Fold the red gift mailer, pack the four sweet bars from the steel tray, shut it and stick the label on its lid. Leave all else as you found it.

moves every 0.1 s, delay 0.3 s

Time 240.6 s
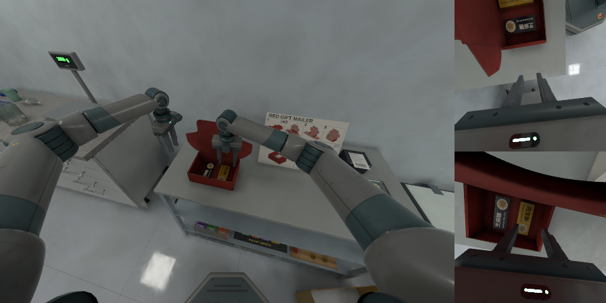C546 R501654376500600501599500489062e572595333 L430640391500600500475500403036e381570321 E500545

R601500477499474499500e586488462
R602502479499477499500
R602503480499479499500
R602503481499479500500
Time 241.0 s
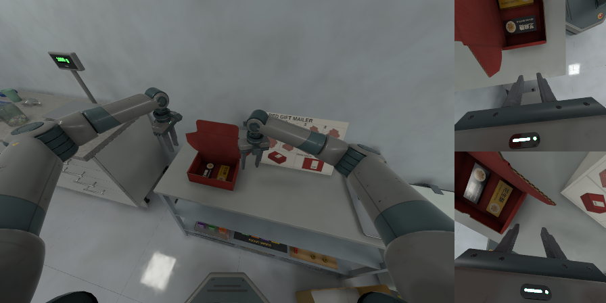C546 R530652369500600501597500523060e600592326 L429640391500600500475500403036e380570321 E500545

R601503481499480500500
R601503481499480500500
R601503481500480499500
R600503481500480499500e548478445
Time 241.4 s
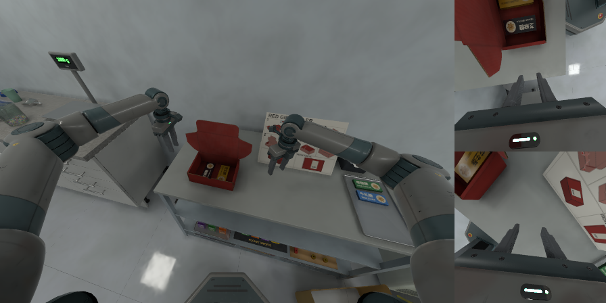C546 R562653364500600501589500545060e625589312 L429640391500600500475500403036e380570321 E500545

R600502482500480499500e542476447
R600503482500480499500
R600502482500481499500
R600503481500481499500
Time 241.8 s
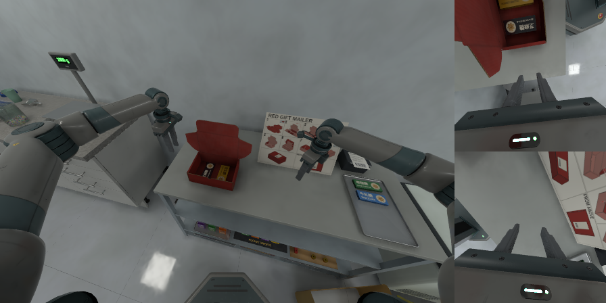C546 R593654359500600500577500563060e644583294 L429640391500600500475500403036e380570321 E500545

R600502482500480500500
R600502482500480499500
R600502482500480499500
R600502482501480499500
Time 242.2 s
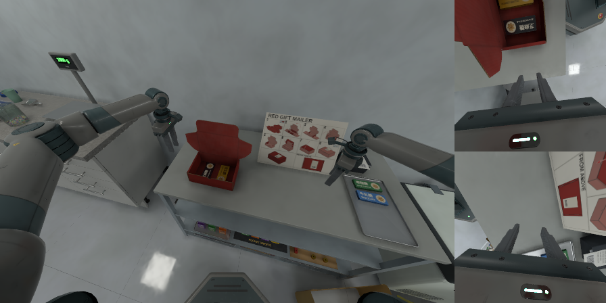C546 R624655354500600500563500578060e655576278 L429640391500600500475500403036e379570321 E500545

R599505482501480499500
R595511482501481499500
R579525485500484499500e498505505
R554544489500489499500e493515511
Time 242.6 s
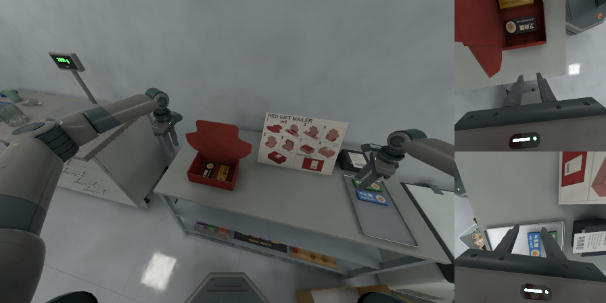C546 R656657349499600500545501589060e660572267 L429640391500600500475500403036e379570321 E500545

R529547494
R511535497
hold
hold
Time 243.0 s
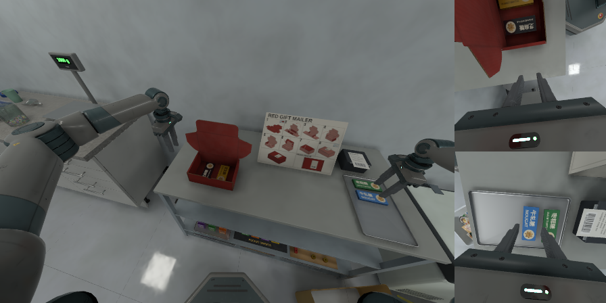C546 R679665346499600500530501595060e660573265 L429640391500600500475500403036e379570322 E500545

hold
hold
hold
hold
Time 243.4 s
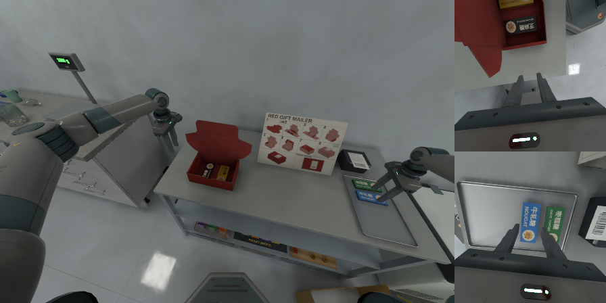C546 R681673345500600500528500596060e659576267 L429640391500600500475500403036e379570321 E500545

hold
R497498499
hold
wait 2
R496509499500498500504
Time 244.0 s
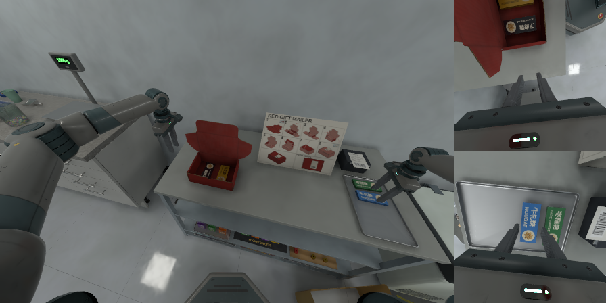C546 R681673345500600500528500596060e659577267 L429640391500600500475500403036e379570321 E500545

R493518498500496500500
R493523498
R495521498
R497514498
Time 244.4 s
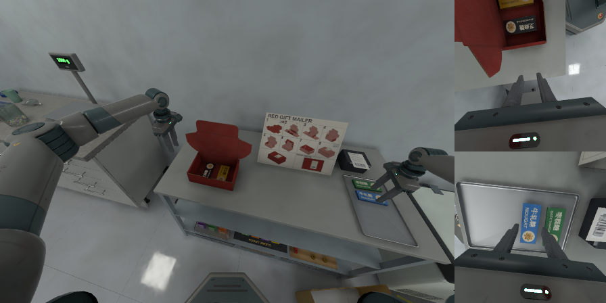C546 R680674345500600500528500596064e659577267 L429640391500600500475500403036e379570321 E500545

hold
hold
R499499499
R499499499501500500497
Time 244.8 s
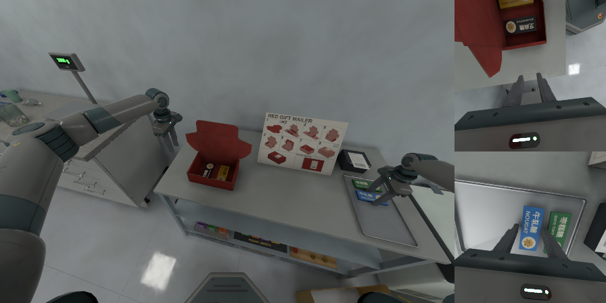C546 R679681345500600500525500597064e658580268 L429640391500600500475500403036e379570321 E500545

R499498499501500500497
hold
R499498499500500500497
hold
R499499500500500499497
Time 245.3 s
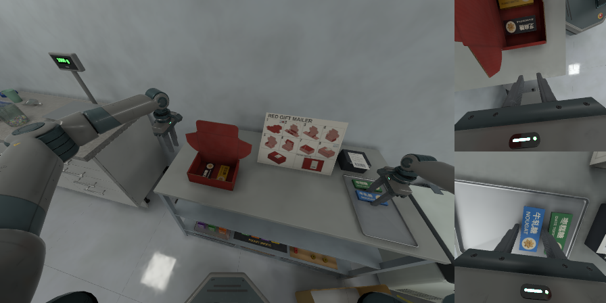C546 R679681345500600500525500597061e658580268 L429640391500600500475500403036e379570321 E500545

hold
R499498499500500500497
R499498499500500500500
R499498499500500500497
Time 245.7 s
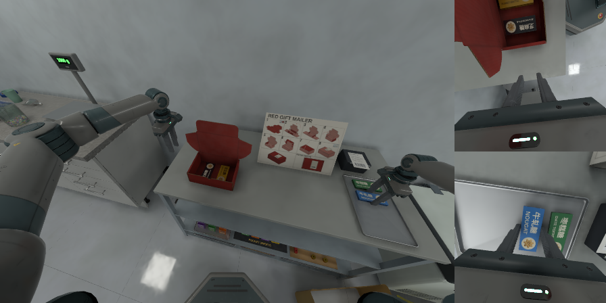C546 R679681345500600500525500597055e658580268 L429640391500600500475500403036e379570321 E500545

hold
R499498499500500500497
R499498499500500500497
R499498499500500500497
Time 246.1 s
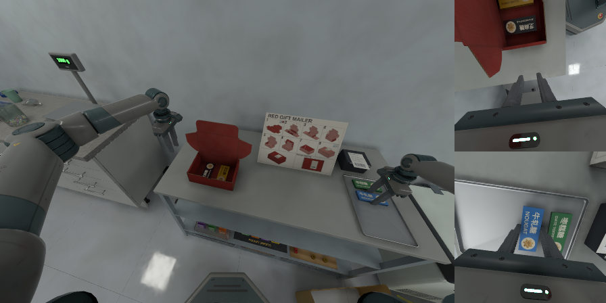C546 R679681345500600500525500597051e658580268 L429640391500600500475500403036e379570321 E500545

R499498499500500500497
R499498499500500500497
R499498499500500500497
R499498499500500500497
R499498499500500500497
R499498499500500500497
R499498499500500500497
R499498499500500500497
R499498499501500500497
R499484499501500500497
R499458499500500499497
R493435500500501499497
R481423502500504500497
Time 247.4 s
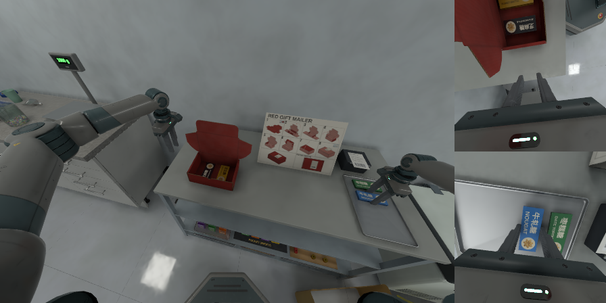C546 R679681345500600500525500597051e658580269 L429640391500600500475500403036e379570321 E500545

R459432504500510500497
R432452508500516500497e503485498
R411473512500521500497
R399487514500523501497
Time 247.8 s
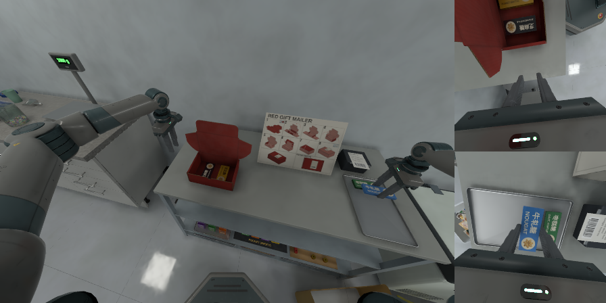C546 R676663345500600500527500596051e660574264 L429640391500600500475500403036e379570321 E500545

R395494515500524501497
R394496515500525501500
R393497514500525501500
R393497514500525501500e476520549
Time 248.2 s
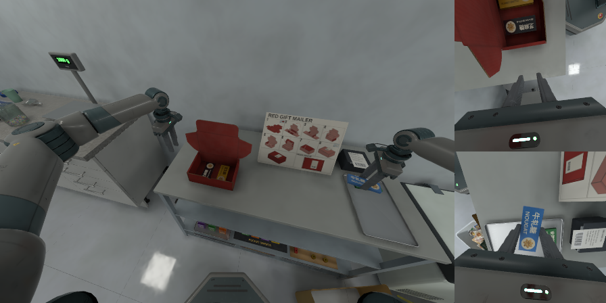C546 R650653349501600501547499588051e661570264 L429640391500600500475500403036e379570321 E500545

R393497514500525501500e470521555
R394497515500525501500e464522559
R394497515500525501500e458525561
R394497515500525501500e452523563
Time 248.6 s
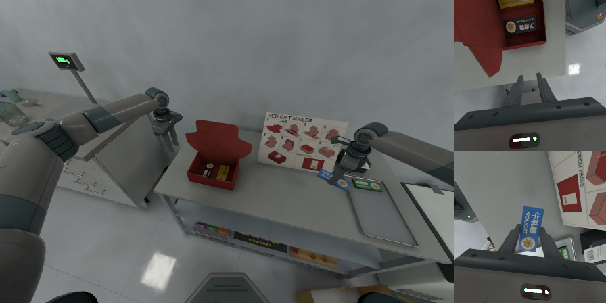C546 R617653354501600500569499573051e656575276 L429640391500600500475500403036e379570321 E500545

R394497514500525500500
R395497514500525500500
R395497514500525500500
R395497514500525501500
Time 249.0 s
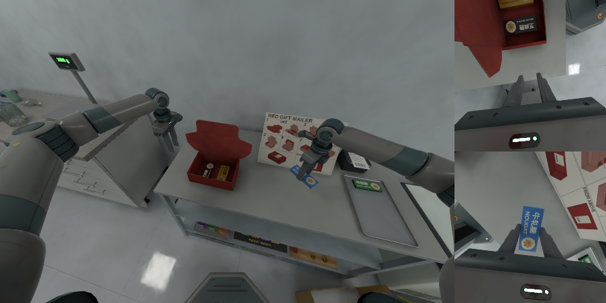C546 R585653358500600500586500552051e645582293 L429640391500600500475500403036e380570321 E500545

R394497514501525501500
R395497515501525501500
R396497516501524501500e411511545
R399496518501522501500e409505540
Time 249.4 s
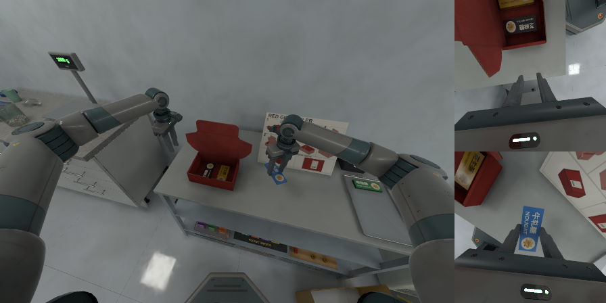C546 R552652363501600500596499527051e625589312 L429640391500600500475500403036e380570321 E500545

R404496520501519500500
R410495523501516500500
R415495525501514501500
R418494527501512501500
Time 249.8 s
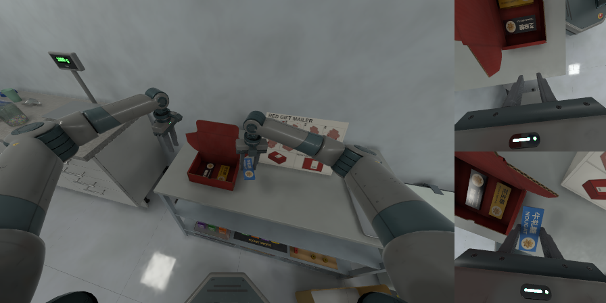C546 R520652368500600500600500502051e598593327 L429640391500600500475500403036e380570321 E500545

R420496528501511501500
R420497529501510501500
R431508525501509501500
R450525518e434496494
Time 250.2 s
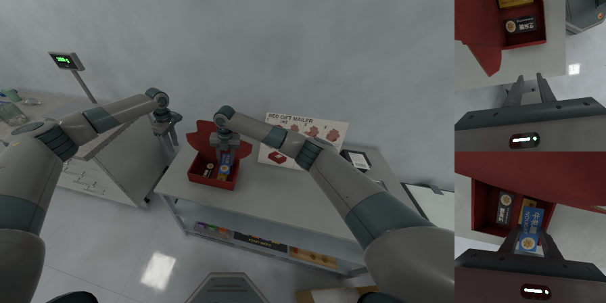C546 R493650376501600499599499486051e570592334 L430640391500600500475500403036e380570321 E500545

R472532511502504500500
R489525506
hold
hold
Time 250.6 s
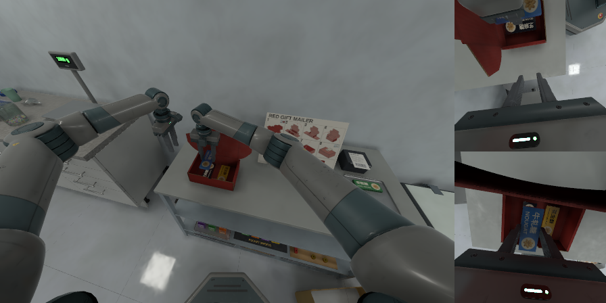C546 R472654383501600499597499478051e544589335 L430640391500600500475500403036e381570321 E500545

hold
hold
hold
hold
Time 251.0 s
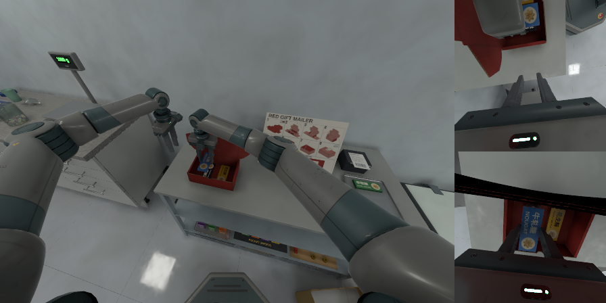C546 R470659385500600500597500476051e539590333 L430640391500600500475500403036e380570321 E500545

hold
R503499498
R504499498
hold
hold
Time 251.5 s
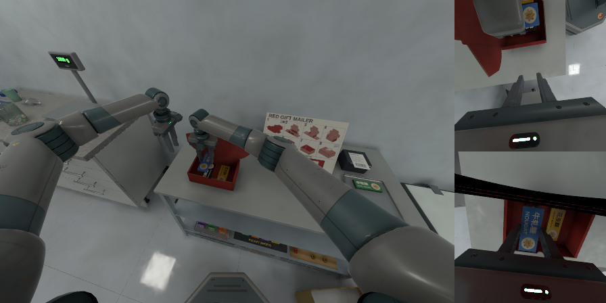C546 R470659385500600500597500476051e539590333 L430640391500600500475500403036e380570321 E500545

hold
hold
R501516498
R501533498
R502544498500501500500
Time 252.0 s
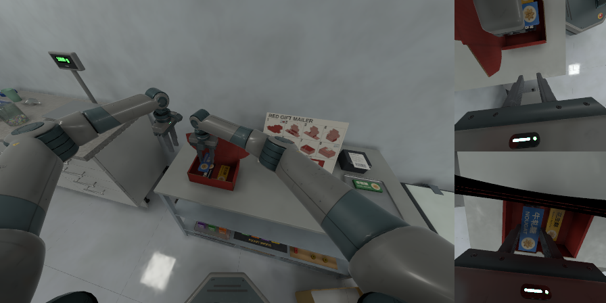C546 R471660384500600500597500476051e540591333 L430640391500600500475500403036e380570321 E500545

R502544498
R502535498
R501525498
R501514498
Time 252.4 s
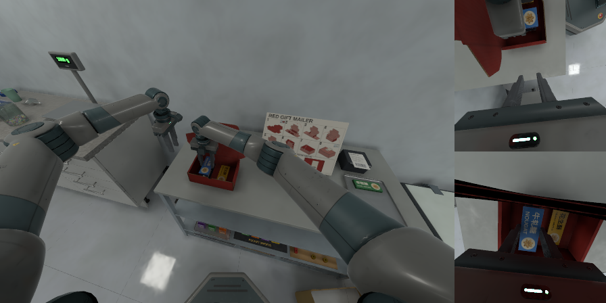C546 R471669384501600500597499476051e538594332 L430640391500600500475500403036e380570321 E500545

hold
hold
hold
hold
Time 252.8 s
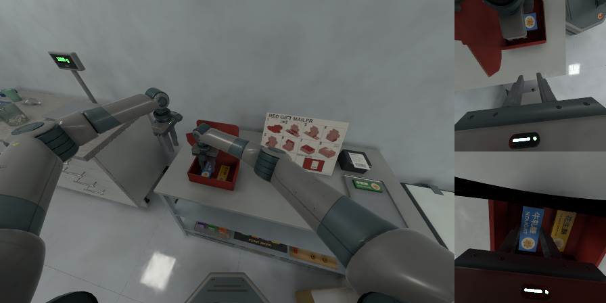C546 R471677384500600500597500476051e536598329 L430640391500600500475500403036e380570321 E500545

R501499499500500500512
hold
hold
hold
R501484499
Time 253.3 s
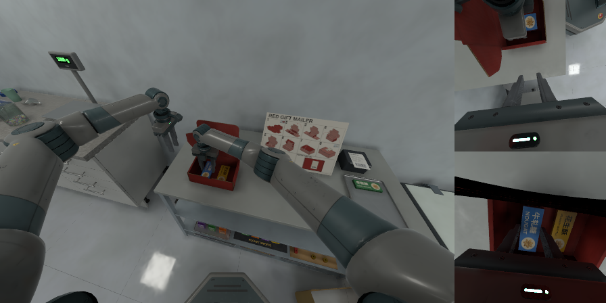C546 R471678384500600500597500475063e536599329 L430640391500600500475500403036e380570321 E500545

R501459498e508480510
R508437497500498500500e520474514
R521427493500495500500e535472517
R542438486500490500500e556482514
R566458480500484500500e578494508
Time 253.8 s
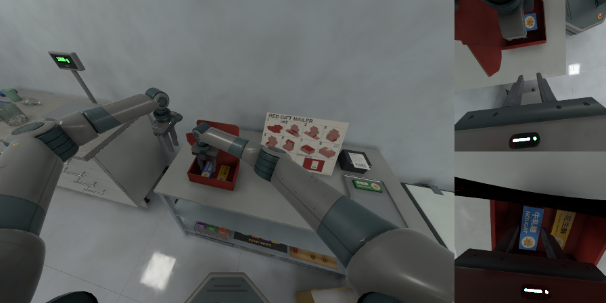C546 R471674384500600500597500475063e537597330 L430640391500600500475500403036e380570321 E500545

R586477474499480500497e594502500
R597488471499477500500e601505492
R602493469498476500500e601502485
R603495470498476499500
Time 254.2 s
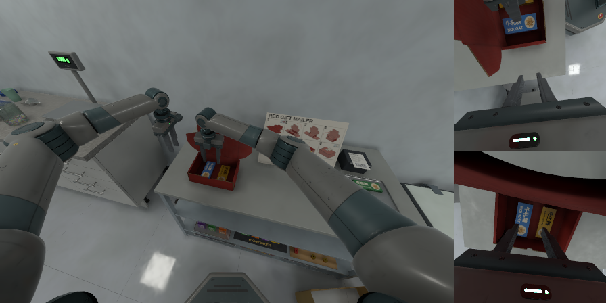C546 R481655382500600501599500484063e553591335 L430640391500600500475500403036e381570321 E500545

R603496473499475499500
R604497477499475499500
R605497481499475499500
R606497484499475499500
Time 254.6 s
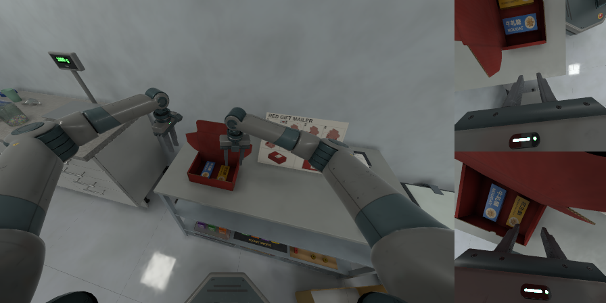C546 R510651374500600501600500509060e585592332 L429640391500600500475500403036e380570321 E500545

R605497485499475500500e577482454
R605497486499475500500
R604497486499475500500
R604496487499475499500
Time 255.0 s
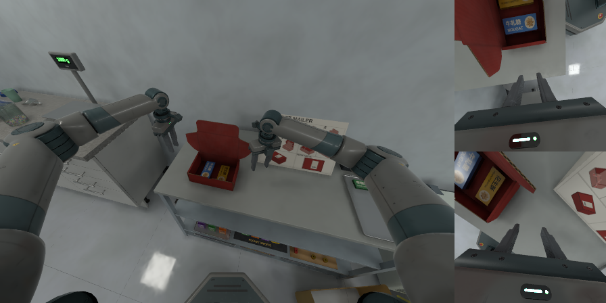C546 R542651368500600501594500535060e613590320 L429640391500600500475500403036e380570321 E500545

R604496487500475499500
R603496488500475499500
R604497487500475499500
R604497488500476499500e534478454
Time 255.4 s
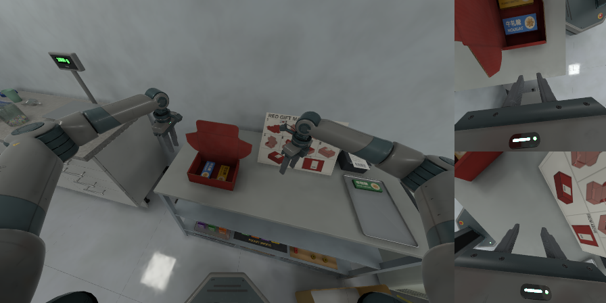C546 R575650365500600500581500559060e635584304 L429640391500600500475500403036e380570321 E500545

R604498489500476499500
R603500491500477499500
R603503493500479500500
R603507496500481499500
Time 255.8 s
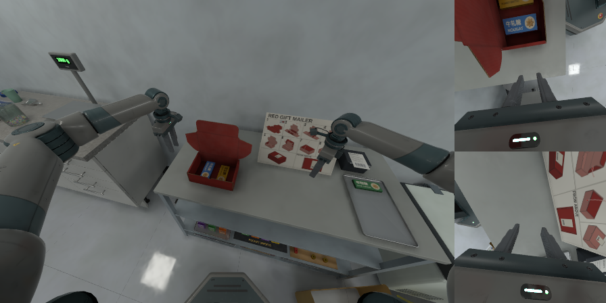C546 R607649362500600500563500578060e650577288 L429640391500600500475500403036e380570321 E500545

R603510499501483499500
R603512501501484499500
R598516502501486499500
R588520502501488499500
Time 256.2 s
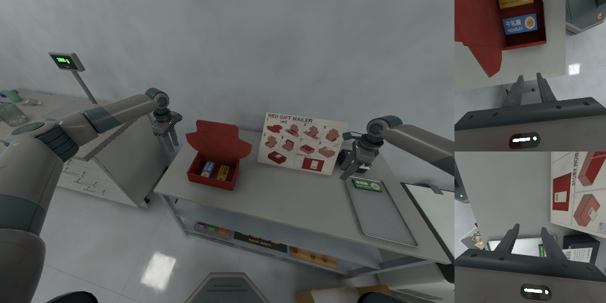C546 R639650360499600499543501590060e656573277 L429640391500600500475500403036e379570321 E500545

R576527502501490498500
R554541501500493498500e478520534
R534552500500495498500e476525534
R516545500
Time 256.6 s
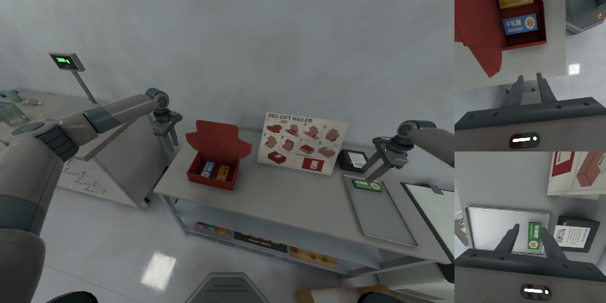C546 R670655361499600500528501596060e655574278 L429640391500600500475500403036e379570321 E500545

R506528499
hold
hold
hold
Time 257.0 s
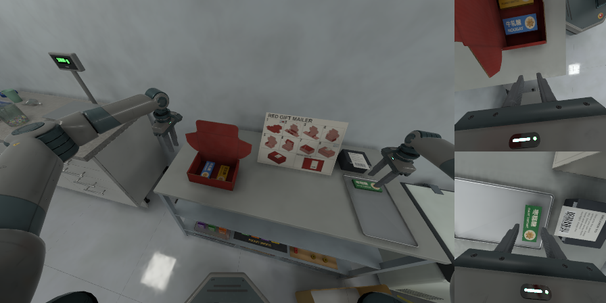C546 R685669362499600500522501598060e649581287 L429640391500600500475500403036e379570321 E500545

hold
hold
hold
R497498499
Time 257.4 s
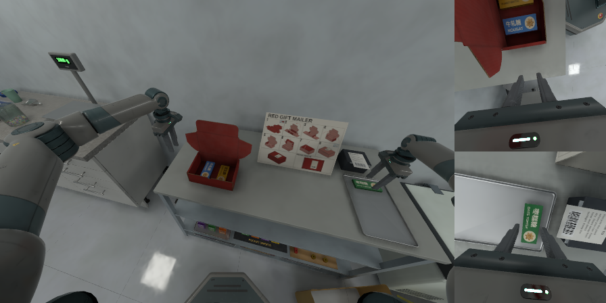C546 R686672362500600500521500598060e648582288 L429640391500600500475500403036e379570321 E500545

R496498499
R496498499
hold
hold
hold
